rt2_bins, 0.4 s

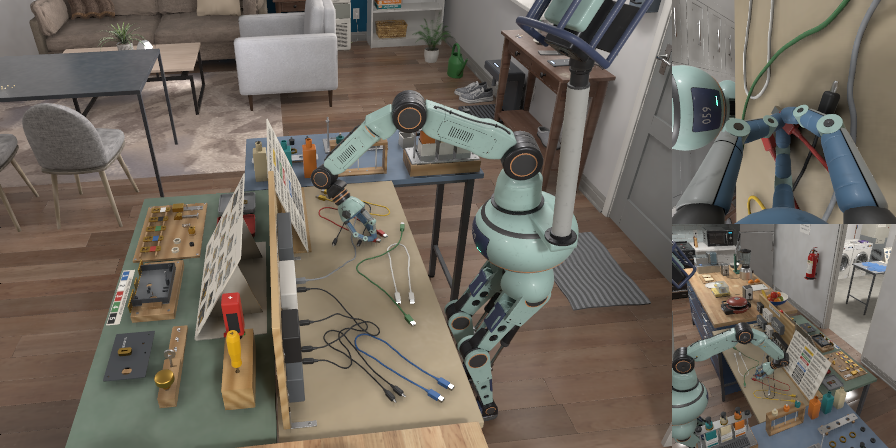R 437 -3 877, -56 45 -70, 55 -43 -72, 5, tips 0 -6 145, 11 -2 144, -13 6 145. Base. Camera 707 1479 1965, -8 -82 -57, -99 11 -2

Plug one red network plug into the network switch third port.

0 121 133 130 128 128 128 255 128 128 128 128 128 128 129 128 128 128 128 128
